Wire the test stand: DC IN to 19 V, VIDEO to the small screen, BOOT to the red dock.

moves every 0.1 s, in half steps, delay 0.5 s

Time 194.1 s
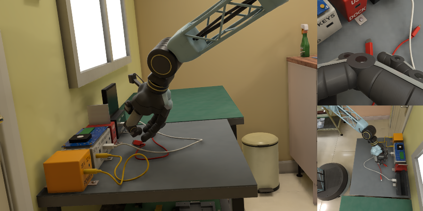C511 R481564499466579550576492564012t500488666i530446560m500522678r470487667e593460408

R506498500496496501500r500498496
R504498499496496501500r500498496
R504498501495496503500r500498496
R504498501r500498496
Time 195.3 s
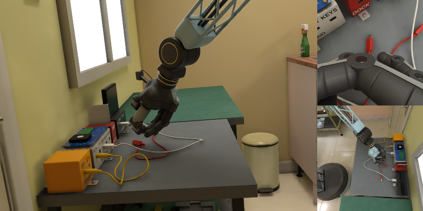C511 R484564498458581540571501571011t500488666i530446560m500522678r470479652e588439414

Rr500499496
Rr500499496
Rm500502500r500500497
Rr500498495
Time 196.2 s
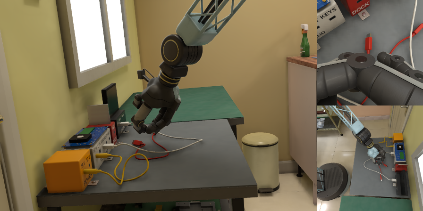C511 R485563499457582539570503571012t500488666i530446560m500523678r470476641e586434417

Rr500500496
Rr500500496
Rr500500496
Rr500500496
Rr500501496
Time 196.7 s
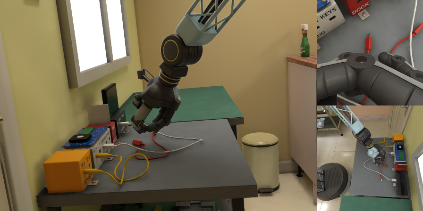C511 R485563499457582539570503571013t500488666i530446560m500524678r470473632e586434417

Rr500501496
Rr500501496
R496506499501504496500r500501496
R494512500505508491500r500501496e520574466
R492516500510510488500r500500497e520590468
R490516499513514485500r500500498
R489516501516518482500e511602491
R487524500518520482500e502596507
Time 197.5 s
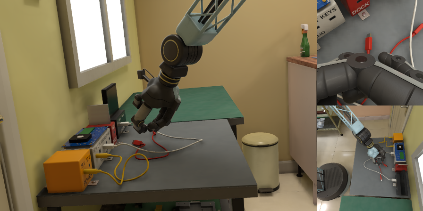C511 R485563499457582539570503571013t500488666i530446560m500524678r470474624e586434417

R482530503515516486500e491586522
R488536505509510490500
R493532504
R498524501
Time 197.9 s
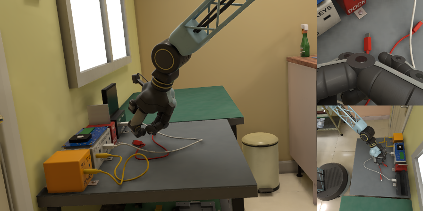C511 R484566499468583546575493566013t500488666i530446560m500524678r470475620e590452411

hold
R500502500t500500498
hold
Rt500500499
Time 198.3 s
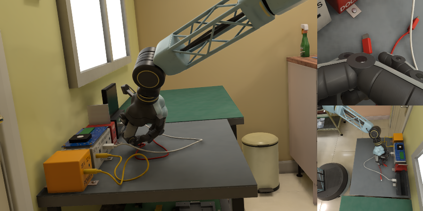C511 R481572499483580557580478555013t500488666i530446560m500524678r470475619e589469415

R500502500
Rt500500501
R499502504496502505500m500499501
R496502505494502507500
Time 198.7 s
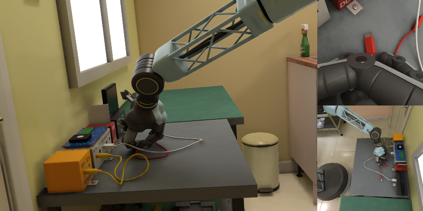C511 R481575500483580557580478555013t500488666i530446560m500525678r470475619e589472416

R497502503494500505500t500500501
hold
Rm500497500
hold
R499504504m500494501
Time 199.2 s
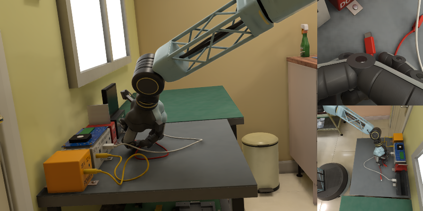C511 R481575500482580557581479555014t500488665i530446560m500525678r470475619e589471415

Rm500487496
hold
hold
Rt500500498m500492497
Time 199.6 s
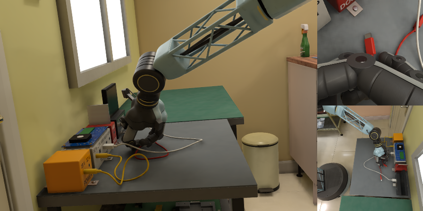C511 R480574500481581555581482555014t500488666i530446560m500525679r470475619e588470416

Rt500497498m500492497
Rt500495499m500491497
Rt500498499m500491497
Rt500501500m500491497
Rt500502501m500491497
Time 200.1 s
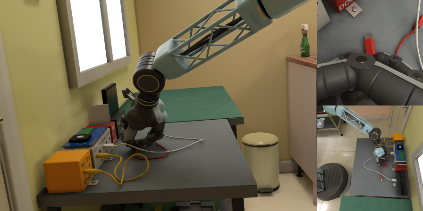C511 R480574500481581555581482555007t500488665i530446560m500518677r470475619e588470416

Rt500503501m500491497
Rt500505500m500491497
Rt500506498m500492496
Rt500507496m500491496
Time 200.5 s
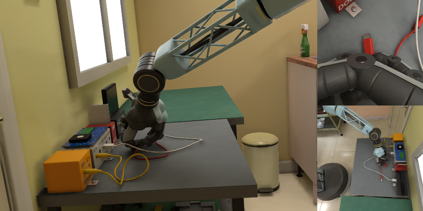C511 R480574500481581555581482555007t500485664i530446560m500515675r470475619e588470416

Rt500505496
Rt500503497
R499498498t500501497
R499490498t500499498
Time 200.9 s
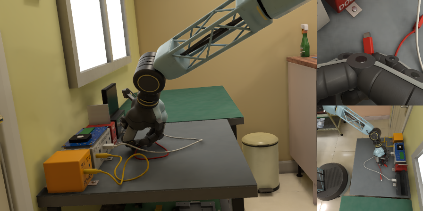C511 R480574500481581555581482555002t500487665i530446560m500512674r470475619e588470416

R498482499m500491496
R499478502m500491496
R499482502t500503497m500491496
Rt500504497m500491496
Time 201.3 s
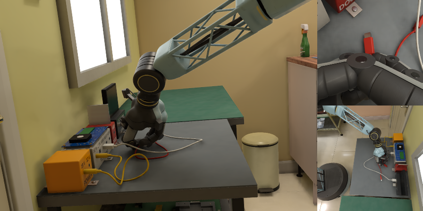C511 R480574500481581555581482555000t500490663i530446560m500512674r470475619e588470416

Rm500490496
Rt500505497
hold
hold
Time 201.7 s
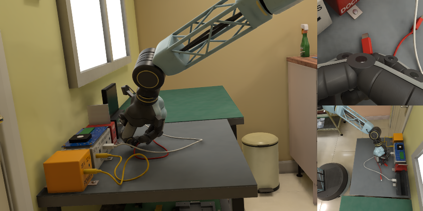C511 R480571500480581555581482555000t500486662i530446560m500509673r470475619e588467415

hold
Re492478506
Re484460512
Re480450517
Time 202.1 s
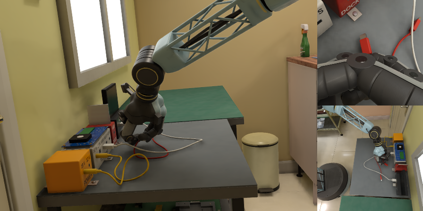C511 R480570500481581555581482555000t500487661i530446560m500509674r470475619e588466415

Re482452518
Re481450522
hold
Re481460522
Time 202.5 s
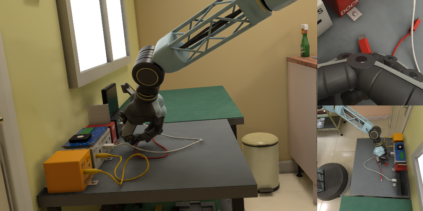C511 R480571500481581555581482555000t500487661i530446560m500509674r470475619e587465415

Re477454527
Re481456528
Re484464526
Re484468526
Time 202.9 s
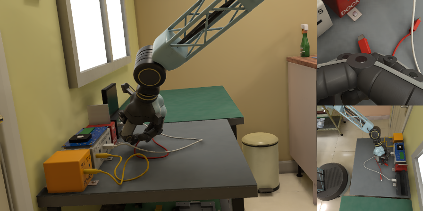C511 R480571500481581555581482555000t500487660i530446560m500508674r470475619e583455419

Re486466527
Re483470530
Re485472529
Re487470530
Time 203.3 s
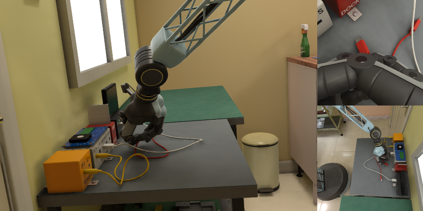C511 R480570500480581555581482555000t500487661i530446560m500508673r470475619e580447424

Re487472530
Re487476530
Re486478531
Re490480526
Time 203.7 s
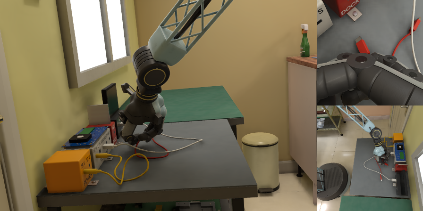C511 R480570500480581555581482555000t500487661i530446560m500508674r470475619e576440430

hold
hold
hold
hold
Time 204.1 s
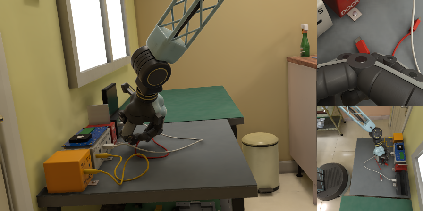C511 R480570500480581555581482555000t500488660i530446560m500508674r470475619e573435436

R501490496494494505500
R500482494489490507500e511464493
R499480489482484511500e511452499
R500486487477478514500e506442516
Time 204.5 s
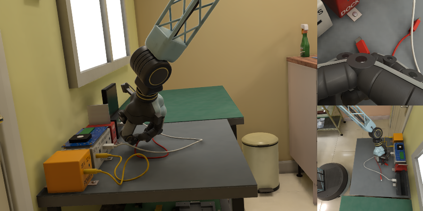C511 R480570500480581555581482555000t500487661i530446560m500508673r470475619e572432439

R498488487476476516500
R498490485476476518500
R496494484476474518500
R494496484475474515500
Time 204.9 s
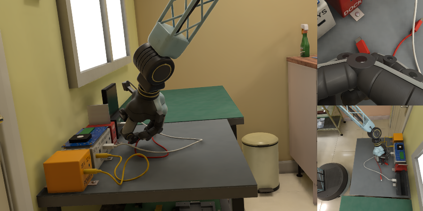C511 R480569499476583551580486559000t500487661i530446560m500508674r470475619e573429439

R492498485475476515500e472452629
R490500485476478516500t500501504e473464640
R486502485477478514500t500505500m500490496e475480641
R482502484477478514500t500508496m500490495e478496637
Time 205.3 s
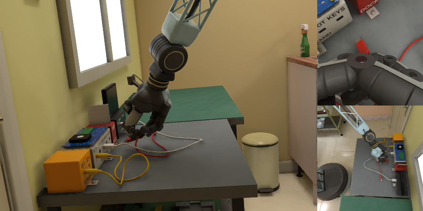C511 R479566496462585535571503571000t500488661i530446560m500508674r470475619e573417445

R475502486482482511500t500506496m500490495e483506612
R471504491488490507500t500505497
R479502494493494502500t500504497m500489495
R492502500
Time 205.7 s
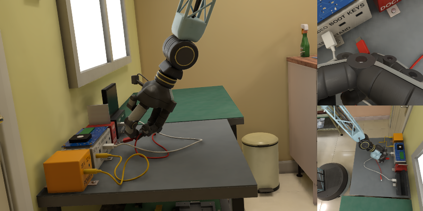C511 R477566492446583511554525580000t500487661i530446560m500508674r470475619e568407467

hold
hold
R499502502495506503500
R499502504490514505500
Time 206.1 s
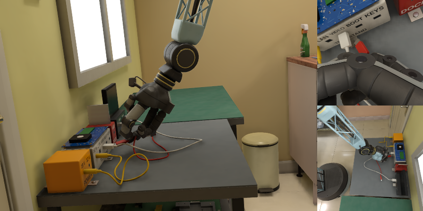C511 R472566488439579495542538582000t500488662i530446560m500507674r470475619e565408487

R499502504489518507500
R499500502489518507500
R500500500488518507500
R499500502488520507500
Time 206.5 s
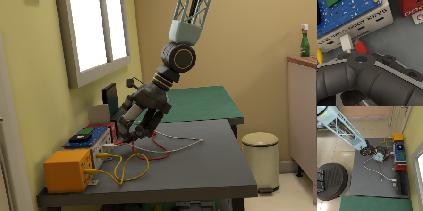C511 R471566488439579493541539582000t500487662i530446560m500507673r470475619e564409490

R499500504489520507500
R498500501490518505500
R497500503490516505500e499506489
R496502505493514504500
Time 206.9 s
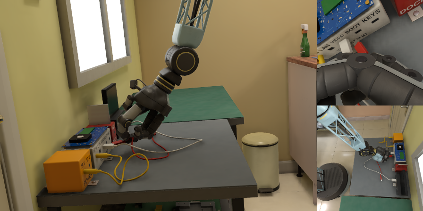C511 R471567489435576494547546575000t500487662i530446560m500506673r470475619e564410490

R498502501
hold
hold
R500500500491504502500
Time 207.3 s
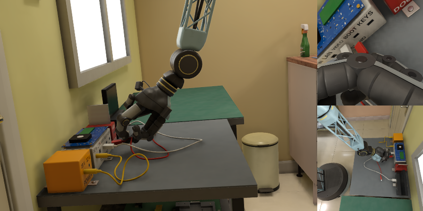C511 R470566489431572498555555562000t500486662i530446560m500506673r470475619e564411489

R498500501484508504500e496504555
R496500505e497504553
R495498503e500500535
R494498498t500502503
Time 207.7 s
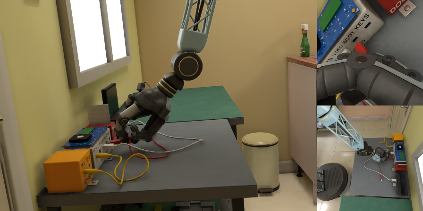C511 R470567490430571500558558557000t500487662i530446560m500507673r470475619e563412487

Rt500507498m500490495
R498500501t500508496m500489495
Rt500505497
Rt500503497
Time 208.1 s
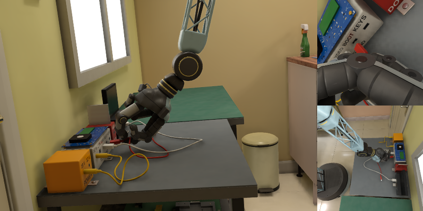C511 R469567491428570498559563551000t500487662i530446560m500507673r470475619e563412495

Rt500501498
R502498501
R523496501501500496500
R543494502505498489500t500504499
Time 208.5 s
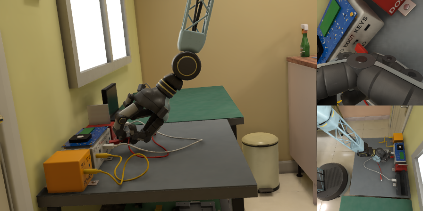C511 R469567490428570497559563551000t500488663i530446560m500507674r470475619e563413497

R550492507515496484500t500507498
R543490511526496483500t500509496
R536492511532498482500t500511496m500489494
R531492509535498481500t500511496e522488369
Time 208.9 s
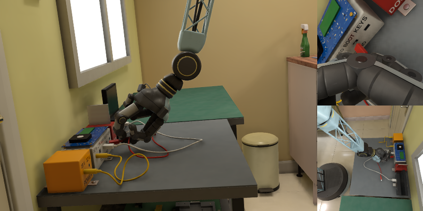C511 R469567490428570497559563551000t500486662i530446560m500506674r470475619e563413497

R528494510532498482500t500511495m500488494e526498370
R524496511532500484500e528516364
R522498509533500487500e533526360
R521498506533500489500
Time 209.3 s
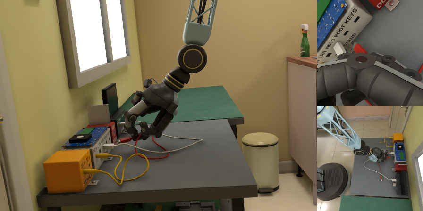C511 R478565492435576503563551558000t500488662i530446560m500506674r470475619e565406488

R521498508530500490500
R519500508530498490500
R517502507532498491500
R517504507531498493500
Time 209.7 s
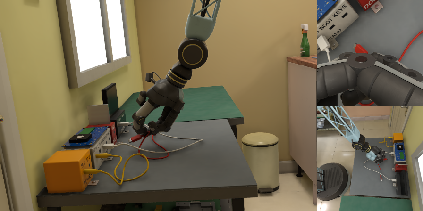C511 R484565494444581517566532568000t500489663i530446560m500508674r470475619e570405464

R517504505533498495500
R515506506528498496500
R513510506520496497500
R508508507511498499500
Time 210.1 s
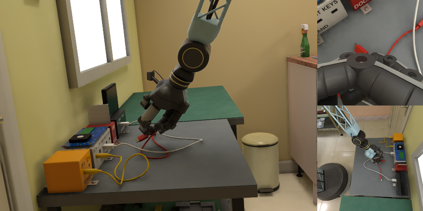C511 R489565497451579535567509574000t500490663i530446560m500508675r470475619e578414437

hold
hold
hold
hold
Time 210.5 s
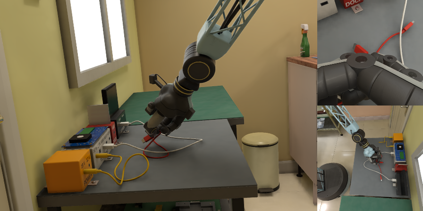C511 R493566498454573550566490575000t500491663i530446560m500508675r470475619e590435413

R506506500
R511514499
R515516498
R513516500
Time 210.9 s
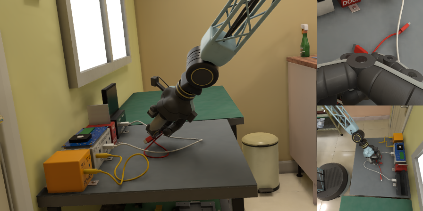C511 R494567499454571553565486575000t500491663i530446560m500508675r470475619e593440409

R511516499
R506516500
R504510499
R502504501
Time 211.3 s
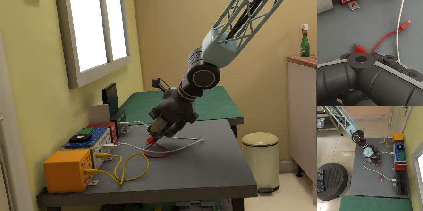C511 R495568499454571553565486575000t500491663i530446560m500508675r470475619e593441408

hold
hold
hold
R500500500
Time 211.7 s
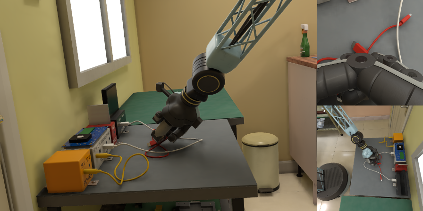C511 R497571499454571553565486575000t500491663i530446560m500508675r470475619e593443408

hold
hold
hold
hold
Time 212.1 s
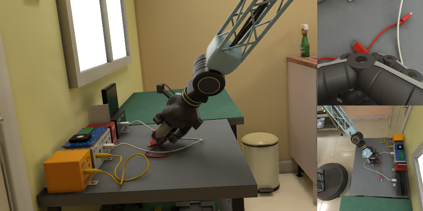C511 R497572499454571553565486575000t500491663i530446560m500508675r470475619e593444408

hold
hold
hold
hold
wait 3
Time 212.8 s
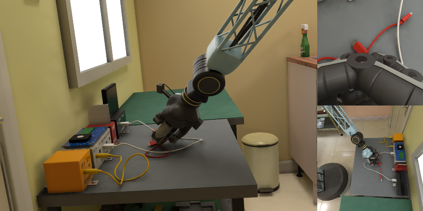C511 R497572499454571553565486575000t500491663i530446560m500508675r470475619e593444408

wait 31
Rt500495504m500498499
Rt500492504m500506499
Rt500490505
Rt500494503i500500499m500507500
Rt500500501i500500499m500510502
Rt500503499i500501500m500511503
Rt500504498i500501500
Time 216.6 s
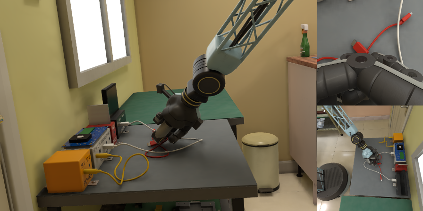C511 R497572499454571553565486575000t500491663i530446560m500509675r470475619e593444408

Ri500501500
Ri500500499
hold
Rm500500501
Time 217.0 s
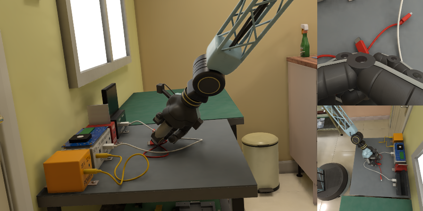C511 R497572499454571553565486575009t500483667i530446560m500516674r470475619e593444408

hold
Rm500500501
hold
hold
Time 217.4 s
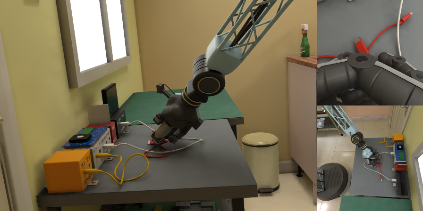C511 R497572499454571553565486575014t500487666i530446561m500524677r470475619e593444408

hold
R507476498501496498500
R515456498499492496500
R521458500498484493500
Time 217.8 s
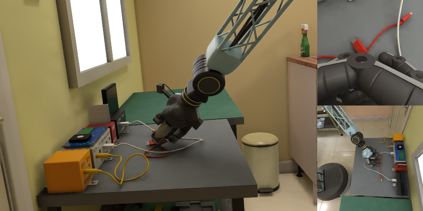C511 R497572499454571553565486575014t500487665i530446561m500524678r470475619e593444408

R521476500499474489500
R519488499497468489500
R519492499496466486500e448394612
R516494501496466486500e451412615
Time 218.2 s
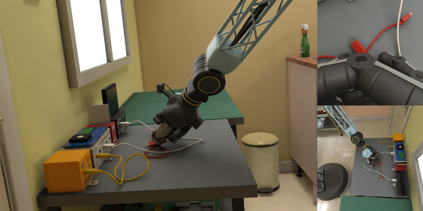C511 R498571499453571553564486576014t500487665i530446561m500525678r470475619e593441408

R511498499495468488500e460432605
R509502497495472490500e470452587
R506502500496480493500e478468567
R504502501497490495500
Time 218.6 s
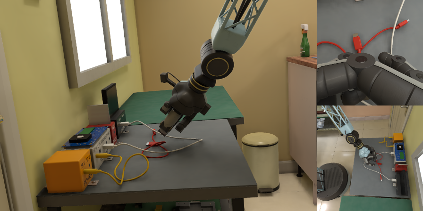C511 R501565498450574546552483584014t500487665i530446561m500525678r470475619e587421420

R500502500499496498500
hold
hold
Rm500496500r500500505
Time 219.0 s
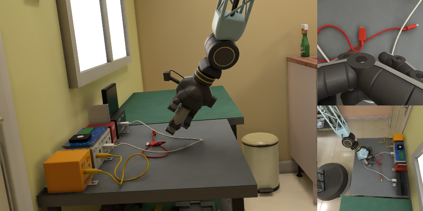C511 R505564497447579531527481595014t500487665i530446561m500525678r470475619e579406439

Rm500487496r500504509
Rr500505509
Rm500487495r500505509
Rm500488495r500506509
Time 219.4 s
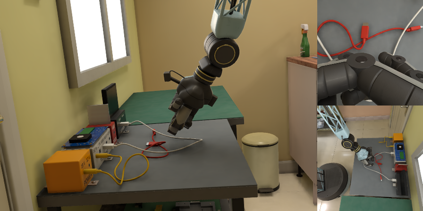C511 R505564497448581527522482596014t500487665i530446561m500525678r470475619e578404444

Rm500488494r500506509
Rm500488494r500506509
Rm500489494r500505507
Rm500489494r500504506
